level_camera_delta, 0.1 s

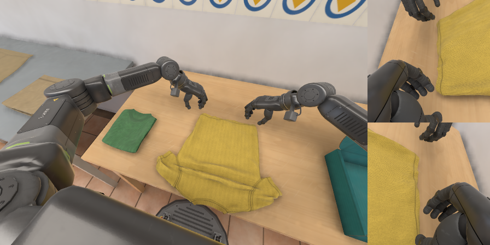R 292 488 375, 0 100 0, -73 0 69, 36, tips 15 22 124, 21 72 126, 4 72 125, -12 73 122, -28 75 109. L 43 488 452, 0 100 0, -99 0 -11, 35, tips 15 -22 124, 21 -72 126, 4 -72 125, -12 -72 121, -28 -74 109. Base. Head 18 51. Camera 566, -1 80 59, 100 2 0

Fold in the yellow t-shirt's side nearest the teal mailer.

R501502500500500500501t500500500i500500500m500500500r500500500l500500500 L503500500500497500501t500500500i500500500m500500500r500500500l500500500 B500500500
